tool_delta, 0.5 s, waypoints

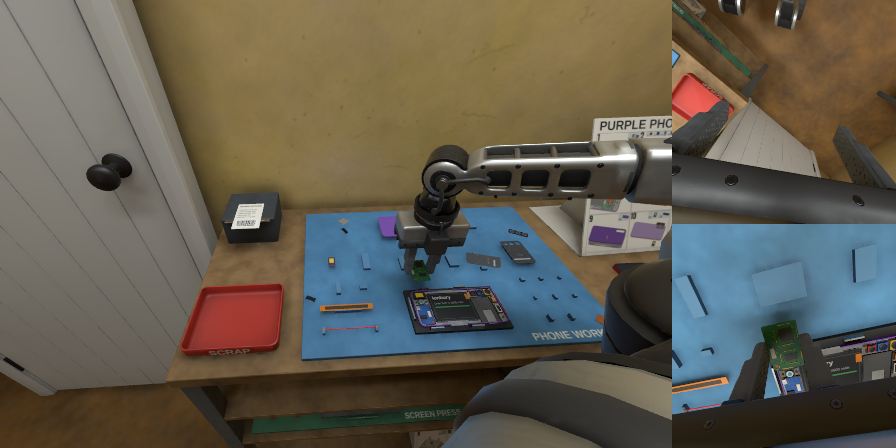R 161 414 373, 0 100 1, 100 0 6, 33. L -272 171 42, 0 100 0, -82 0 -57, 110. Base. Head -35 39. Camera 477, 0 64 77, 100 0 0

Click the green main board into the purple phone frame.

R440586504500499501496 L500500500 E501500
